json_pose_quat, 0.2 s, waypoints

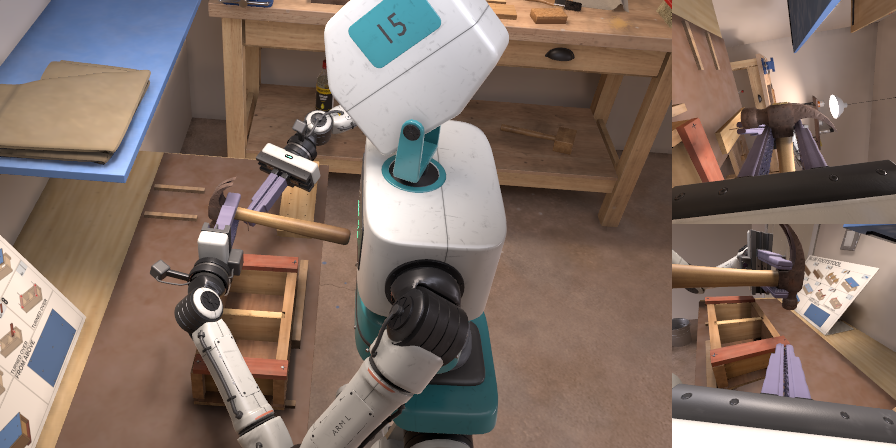R 356 -198 986, 47 81 -34, 86 -50 -1, 3. L 377 -120 1076, -7 -100 0, 0 0 100, 32. Base. Camera 201 921 1974, -1 -75 -66, -100 -4 6
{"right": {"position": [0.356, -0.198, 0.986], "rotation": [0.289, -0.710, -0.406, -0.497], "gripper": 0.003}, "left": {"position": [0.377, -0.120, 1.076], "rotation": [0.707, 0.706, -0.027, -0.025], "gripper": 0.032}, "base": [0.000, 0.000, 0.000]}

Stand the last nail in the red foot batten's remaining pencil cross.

{"right": {"position": [0.371, -0.174, 0.984], "rotation": [0.289, -0.711, -0.407, -0.496], "gripper": 0.004}, "left": {"position": [0.377, -0.120, 1.077], "rotation": [0.708, 0.706, -0.027, -0.025], "gripper": 0.001}}
